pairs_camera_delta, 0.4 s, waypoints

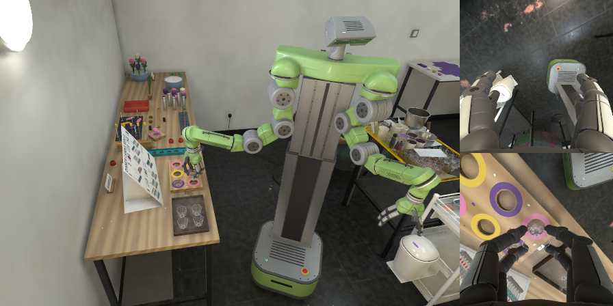R -197 110 1603, -4 81 59, 84 35 -43, 27, tips 19 -21 147, 18 21 147, -18 22 146, -18 -22 146. L 703 301 1222, -3 81 59, -95 -21 23, 126, tips 18 74 147, 18 -74 147, -18 -74 147, -18 74 147. Base. Camera 1122, 4 -81 -58

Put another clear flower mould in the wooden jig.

R: position x=+0 y=+8 z=+6 grip=-15 thumb thumb_x=+0 thumb_y=+2 thumb_z=-1 index index_x=+0 index_y=-3 index_z=-1 middle middle_x=+0 middle_y=-3 middle_z=-1 ring ring_x=+0 ring_y=+3 ring_z=-1 | L: position x=+0 y=+0 z=+0 rotation rx=+0.0 ry=+0.0 rz=+0.0 | base forward=+0 left=+0 turn_left=+0.0
